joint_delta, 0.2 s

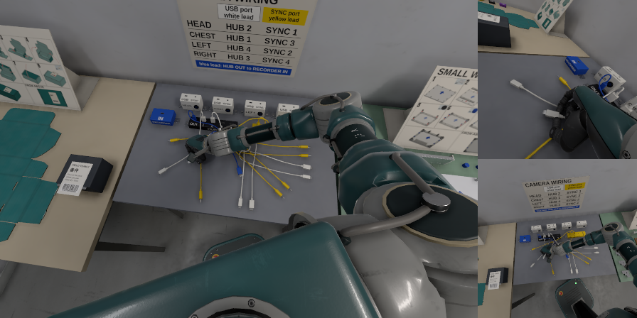R joints 53 30 -102 85 18 -26 81, 486 38 4, -11 29 -95, 92 38 1, 1, tips 18 35 106, 19 57 108, 7 44 64, -10 41 58, -22 41 52. Torso joints 843. Base. Head -18 65. Camera 111 -22 741, 39 -13 -91, -31 -95 0

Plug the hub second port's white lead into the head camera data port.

R528507487523527482487499t502516491i502484490m500500500r500500500l500501499 B500500500
